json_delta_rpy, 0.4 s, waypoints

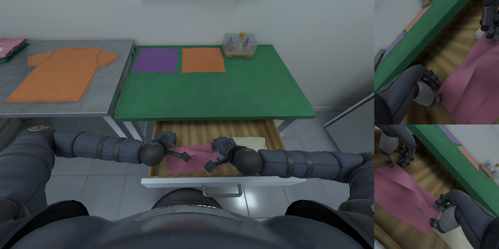R 337 -129 689, -1 0 -100, 97 23 -1, 26, tips 15 26 124, 21 66 125, 4 67 125, -12 67 121, -27 70 110. L 375 69 671, 2 0 -100, -98 20 -2, 22, tips 15 -28 124, 21 -65 125, 4 -66 126, -12 -66 122, -27 -69 109. Base. Head 0 57. Camera 120 0 1265, 54 0 -84, 0 -100 0

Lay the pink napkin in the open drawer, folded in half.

{"right": {"position": {"x": 17.6, "y": 10.3, "z": 12.4}, "rotation": {"roll": -0.1, "pitch": -0.6, "yaw": 0.0}, "thumb": {"thumb_x": -0.2, "thumb_y": -0.2, "thumb_z": -0.1}, "index": {"index_x": 0.0, "index_y": -0.1, "index_z": 0.0}, "middle": {"middle_x": 0.8, "middle_y": 0.3, "middle_z": -0.3}, "ring": {"ring_x": -0.3, "ring_y": -0.2, "ring_z": 0.1}, "little": {"little_x": 0.1, "little_y": 0.2, "little_z": 0.0}}, "left": {"position": {"x": 0.2, "y": 0.2, "z": 0.1}, "grip": 0.24, "thumb": {"thumb_x": 0.1, "thumb_y": 0.1, "thumb_z": 0.1}, "index": {"index_x": 0.2, "index_y": -0.4, "index_z": -0.4}, "ring": {"ring_x": 0.0, "ring_y": 0.1, "ring_z": 0.0}, "little": {"little_x": 0.0, "little_y": 0.2, "little_z": 0.0}}}
